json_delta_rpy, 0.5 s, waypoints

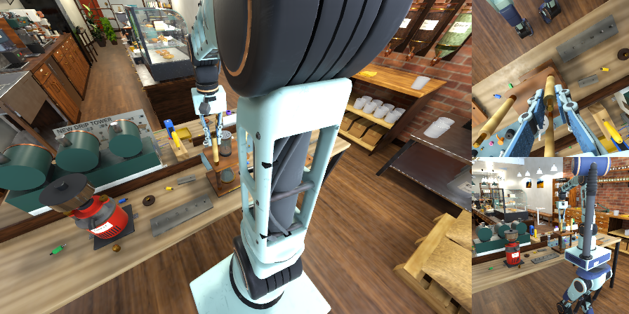R 426 -80 357, 1 0 -100, 28 96 0, 20. Base. Head -32 45. Camera -11 92 723, 60 -37 -71, -52 -85 0

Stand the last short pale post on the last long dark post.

{"arm": {"position": {"x": 0.1, "y": -0.1, "z": -8.6}, "rotation": {"roll": 0.0, "pitch": 0.4, "yaw": 0.4}, "grip": 0.08}, "base": {"forward": 0.0, "left": 0.1, "turn_left": 0.0}}
